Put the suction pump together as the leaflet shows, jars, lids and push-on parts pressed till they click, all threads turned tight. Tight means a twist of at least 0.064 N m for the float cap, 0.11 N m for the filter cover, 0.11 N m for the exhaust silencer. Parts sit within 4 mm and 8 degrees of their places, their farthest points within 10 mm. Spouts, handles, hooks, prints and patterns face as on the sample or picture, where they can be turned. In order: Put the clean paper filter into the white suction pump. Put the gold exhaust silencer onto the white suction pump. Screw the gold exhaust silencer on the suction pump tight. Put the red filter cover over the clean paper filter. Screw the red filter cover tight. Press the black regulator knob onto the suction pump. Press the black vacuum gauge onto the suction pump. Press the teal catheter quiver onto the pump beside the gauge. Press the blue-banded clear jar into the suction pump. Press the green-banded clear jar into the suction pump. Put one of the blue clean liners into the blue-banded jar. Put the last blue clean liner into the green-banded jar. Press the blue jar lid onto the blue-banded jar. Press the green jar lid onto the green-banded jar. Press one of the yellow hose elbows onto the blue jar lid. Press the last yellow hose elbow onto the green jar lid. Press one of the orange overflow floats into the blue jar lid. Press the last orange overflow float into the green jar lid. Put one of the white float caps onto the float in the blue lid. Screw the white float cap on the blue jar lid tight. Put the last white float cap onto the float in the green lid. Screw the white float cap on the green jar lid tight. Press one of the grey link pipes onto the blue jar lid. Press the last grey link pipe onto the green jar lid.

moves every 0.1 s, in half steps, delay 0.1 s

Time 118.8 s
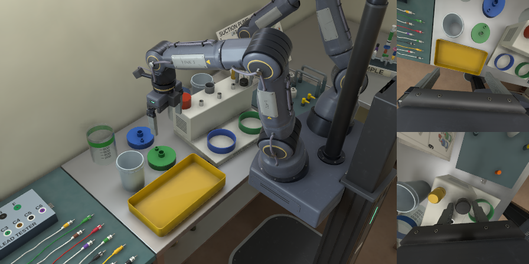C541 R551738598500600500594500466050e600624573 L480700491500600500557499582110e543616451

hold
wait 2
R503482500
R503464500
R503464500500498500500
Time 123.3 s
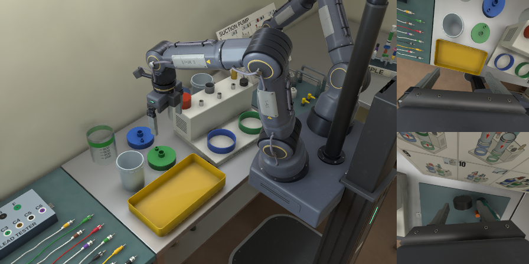C541 R583761645500600499549500587066e615643607 L480700491500600500557500582110e543616451

R501526499
R501514499
hold
hold
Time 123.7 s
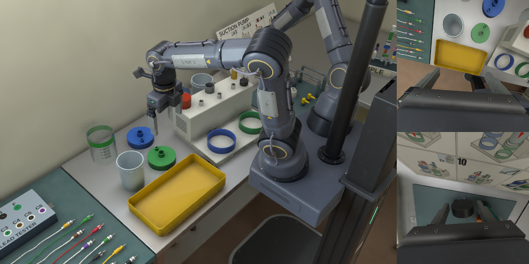C541 R583766645500600500549500587066e614646609 L480700491500600500557500582110e543616451

R501498499501500501460
R501498499501500501460
R501498499500500500460
hold
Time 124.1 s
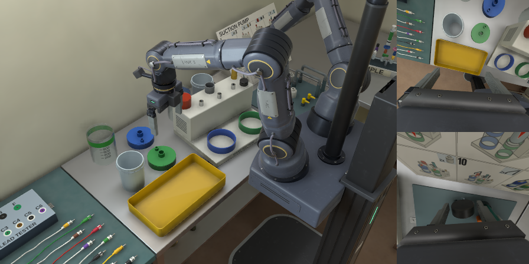C541 R583766645500600500549500587066e614645608 L480700491500600500557500582110e543616451

R500498500500500500460
R501498499500500500460
R501498499500500500490
R501498499500500500490
R501498499500500500490
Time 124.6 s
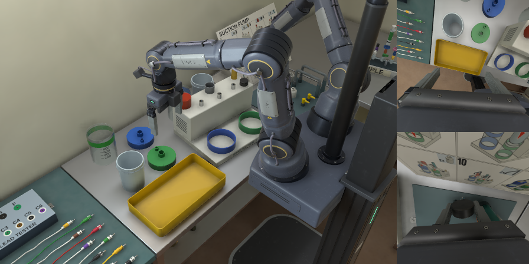C541 R583766645500600500549500587051e614645608 L480700491500600500557500582110e543616451

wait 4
R500480500
R500458500
R501432499
R501410496500502500500
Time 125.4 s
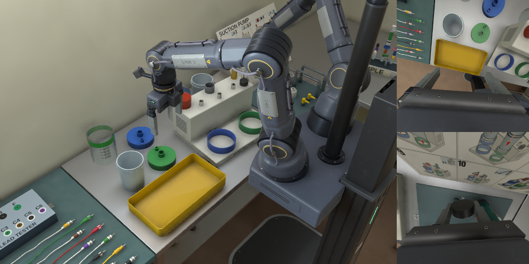C541 R583758646500600500549500587051e617641605 L480700491500600500557500582110e543616451

R497396492500506500500
R491390486500508500500
R480392474500510500500
R469398462500510500500
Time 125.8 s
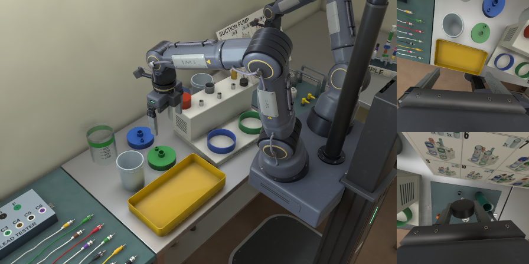C541 R581735643500600500553500585051e622629595 L480700491500600500557500582110e543616451

R457412446500510500500
R448426435499510499500
R439442424499510499500
R436456419500508500500
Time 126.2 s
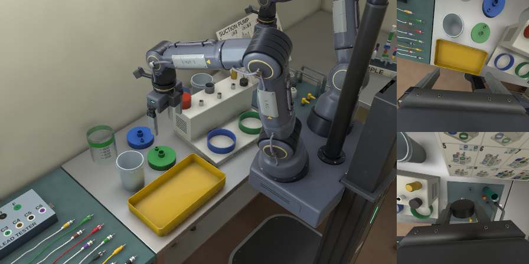C541 R569718629500600500560500580051e623623585 L480700491500600500557500582110e543616451

R433470416499508501500
R430478413499508501500
R430488413500508500500
R430494411500508500500
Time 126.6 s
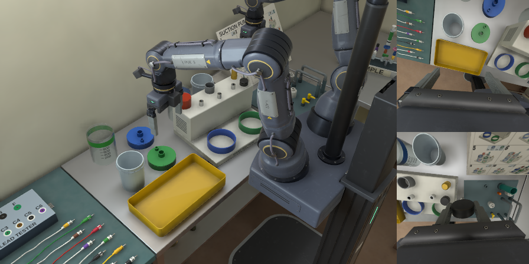C541 R554714611500600500564500577051e618621580 L480700491500600500557500582110e543616451

R430500411499508501500
R430504411499508501500
R428510412500510500500
R431514415500510500500
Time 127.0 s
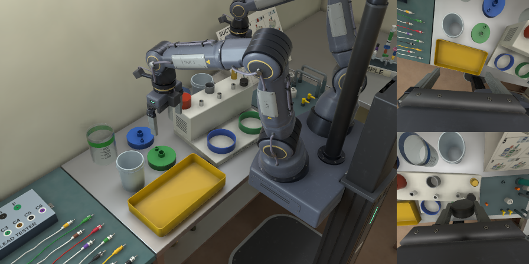C541 R538715592501600500569500572051e607622575 L480700491500600500557500582110e543616451

R439518424500510503500
R451518438500512503500
R468516458500510500500
R483514474500508500500
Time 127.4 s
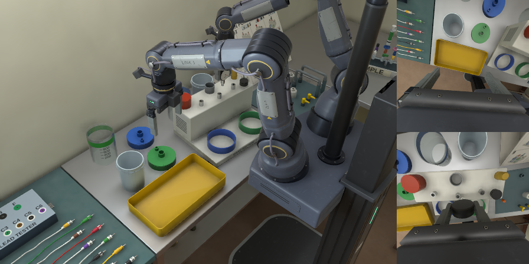C541 R527719578500600500575499566051e596625570 L480700491500600500557499582110e543616451

R492518488
R498520496499502501500
R503514500
hold
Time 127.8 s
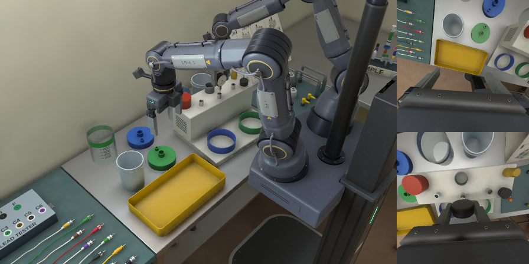C541 R525723576500600500577500564051e594626570 L480700491500600500557499582110e543616451

hold
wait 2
R501498501
hold
hold
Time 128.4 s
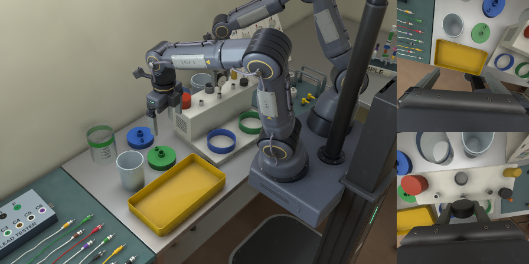C541 R525723576500600500577500564051e594626570 L480700491500600500557499582110e543616451

hold
R503502500
R503506500
R503512500
R503516500
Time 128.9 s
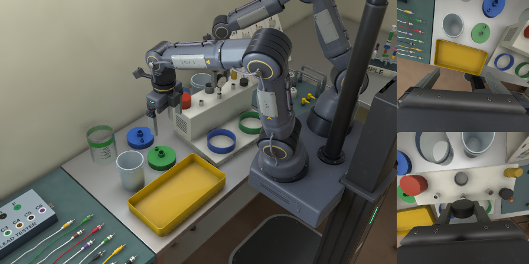C541 R525725576500600500576500564051e593626570 L480700491500600500557499582110e543616451

R503512500
hold
hold
hold
R503508500
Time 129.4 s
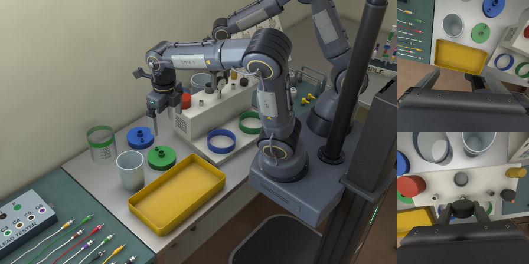C541 R525726576500600500577500564051e592627570 L480700491500600500557499582110e543616451

R503520500
R503526500
R501528499
R501530499
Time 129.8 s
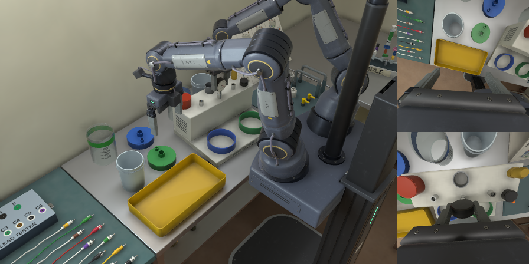C541 R525728576500600500577500564051e591627570 L480700490500600501557499582110e543616451

hold
hold
R503520500
R503512500
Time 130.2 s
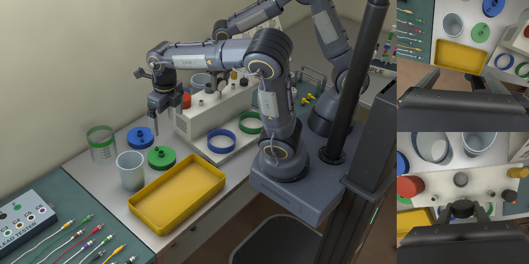C541 R525728576500600500577500564051e591627570 L481700490500600500557499582110e543616451

R503504500
R503496500
hold
hold
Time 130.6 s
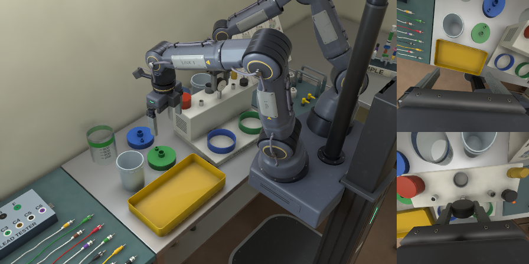C541 R525728576500600500577500564051e592627570 L480700491500600500557499582110e543616451

hold
hold
R501496499500500500515
hold
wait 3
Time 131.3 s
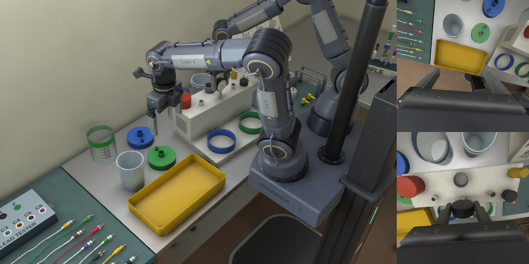C541 R525728576499600500576500564066e592627570 L480700491500600500557499582110e543616451

hold
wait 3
R504478501
R503456500
R503434500500500500500
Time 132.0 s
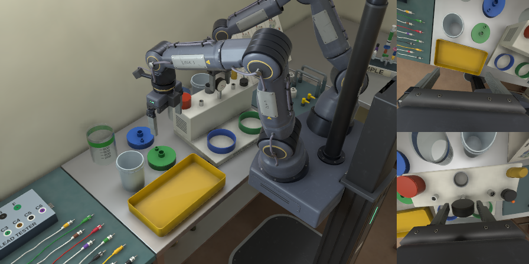C541 R525724576500600500577500564066e594626569 L480700491500600500557499582110e543616451

R503424500
R503432500
R506450502500500500480
R515472513
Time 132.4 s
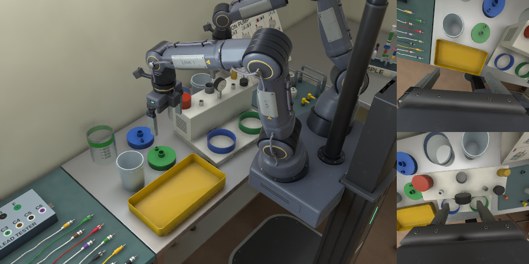C541 R525710576500600500577500564066e599623568 L480700491500600500557499582110e543616451

R527492527
R548508548
R563518567
R571524577
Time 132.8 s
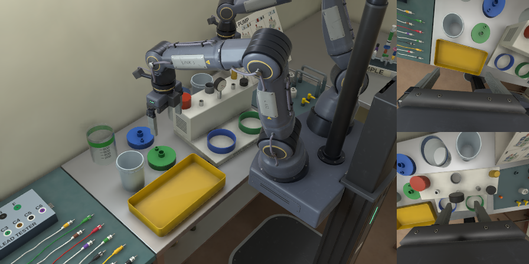C541 R533709584500600500577500564046e606621572 L480700491500600500557499582110e543616451

R575528578
R574530576
R572530575
R574530576
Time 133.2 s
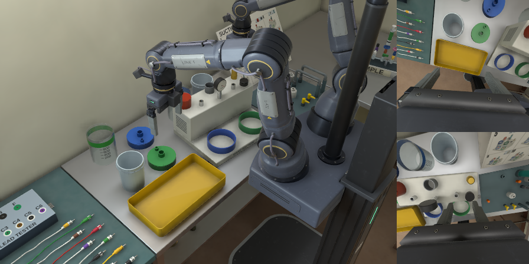C541 R548716601500600500577500564046e614621577 L480700491500600500557499582110e543616451

R572530575500498500500
R571530577
R573532578
R572532575
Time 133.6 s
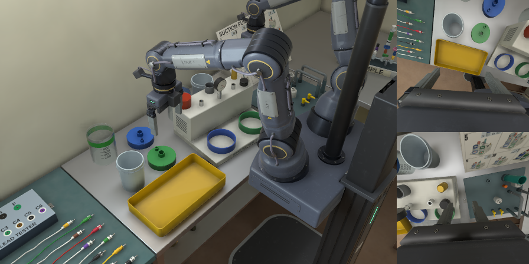C541 R563723618500600500576501565046e620622583 L480700491500600500557499582110e543616451

R572534575
R568534574
R571534574
R571534574
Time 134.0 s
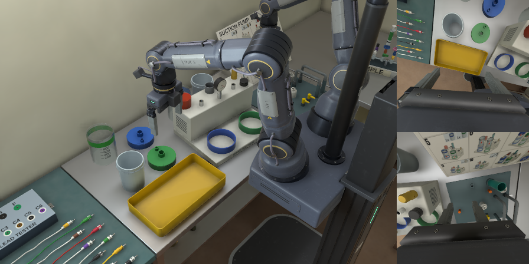C541 R579730634500600500576501565046e623626590 L480700491500600500557499582110e543616451

R571536574
R565536571
R557534562
R544530544
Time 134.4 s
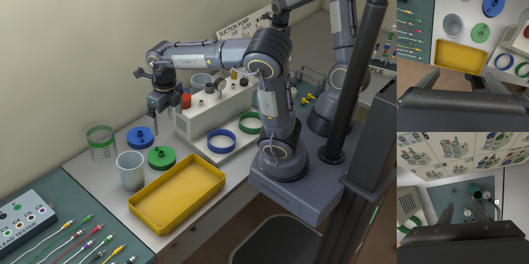C541 R593738650500600499576501565046e625632599 L480700491500600500557499582110e543616451

R529526528
R513526512
R504524504
R501516499
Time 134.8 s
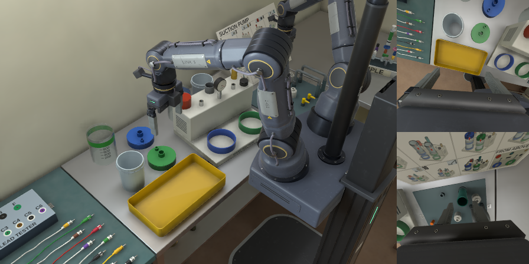C541 R598745656500600500576501565046e625636603 L480700491500600500557500582110e543616451

hold
hold
hold
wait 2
R500498497
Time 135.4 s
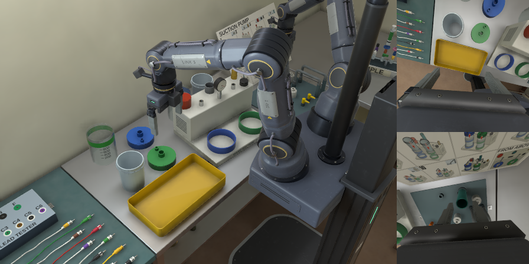C541 R598746656500600500576500565046e625636603 L480700491500600500557500582110e543616451

hold
hold
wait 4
R500514497
R498530496
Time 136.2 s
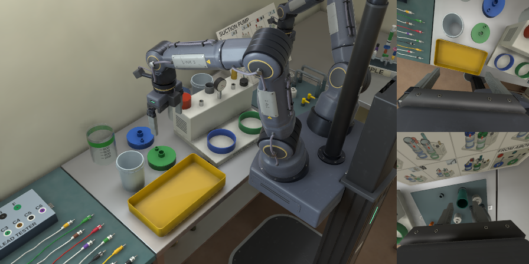C541 R598746656500600500576500565046e625637603 L480700491500600500557500582110e543616451

R501538496
R501536499
R501530499
R501524499
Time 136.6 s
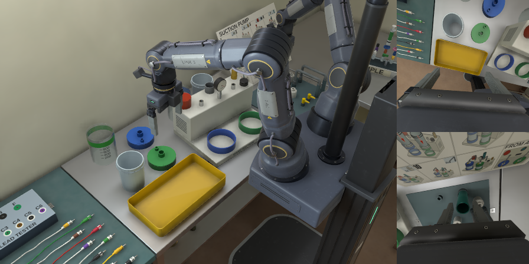C541 R598754655500600500576500565046e623640606 L480700491500600500557500582110e543616451

R501512499
hold
hold
R501498499500498500496
hold
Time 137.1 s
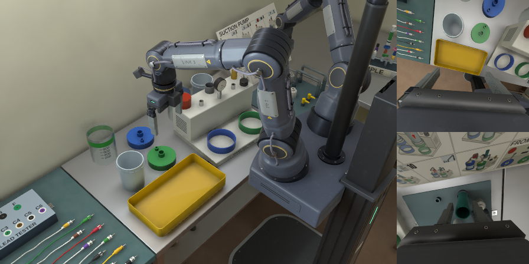C541 R598757655500600500576500565046e623641607 L480700491500600500557500582110e543616451

hold
hold
hold
R501498499500500500496
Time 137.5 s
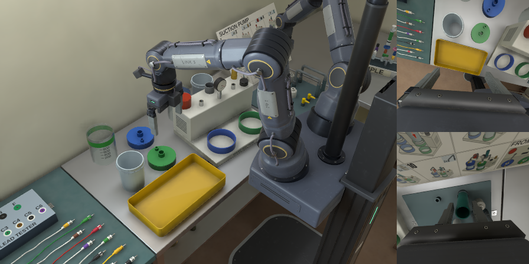C541 R598757655500600500575500566042e623641607 L480700491500600500557500582110e543616451

hold
R501498499500500500496
hold
R501500499501500501496
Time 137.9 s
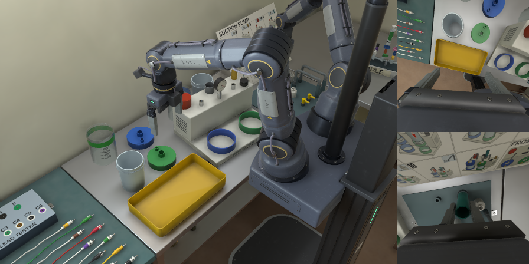C541 R598757655500600499575500566034e623641607 L480700491500600500557500582110e543616451

hold
R501500499500500500496
hold
hold
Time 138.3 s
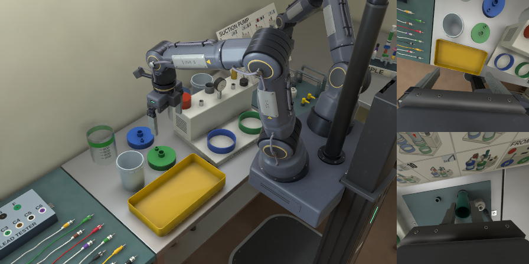C541 R598757655500600500575500566031e623641607 L480700491500600500557500582110e543616451

hold
hold
R501482499
R500460497
R500432497
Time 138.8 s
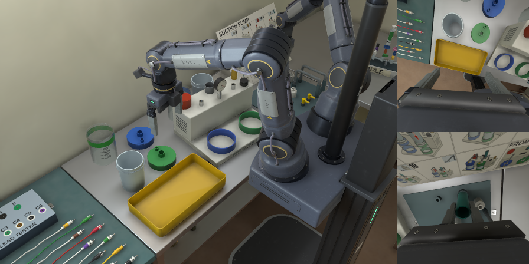C541 R598753655500600500575500566031e624639605 L480700491500600500557500582110e543616451

R500410497
R494398495
R487394488
R473394476
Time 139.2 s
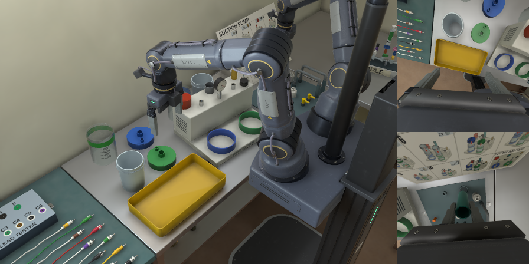C541 R596732654499600500575500566031e628630596 L480700491500600500557500582110e543616451

R462402464500502500500
R448414454
R436428446
R428442439
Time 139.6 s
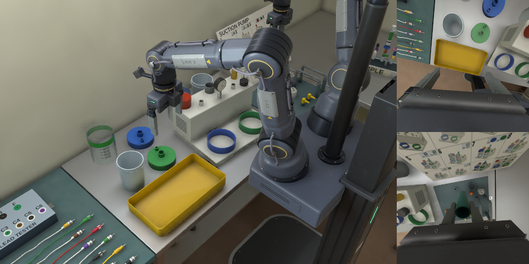C541 R586714645500600500576500565031e629624587 L480700491500600500557500582110e543616451

R422452434
R419464431
R417474431
R416480428
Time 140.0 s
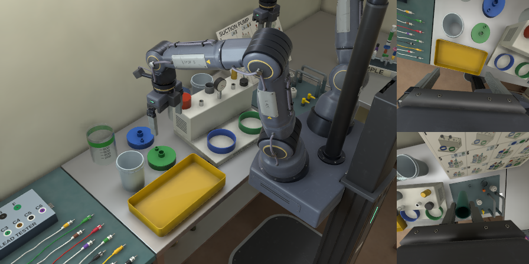C541 R568705631500600500576500565031e625621583 L480700491500600500557500582110e543616451

R415484427500500500500
R416490428
R415494427
R416498428
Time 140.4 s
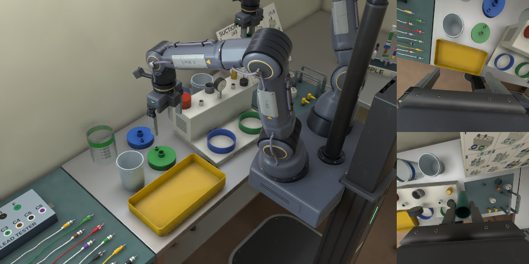C541 R549703615500600500576500565031e616622580 L480700491500600500557500582110e543616451

R416502428
R416506428
R416508428
R418512430
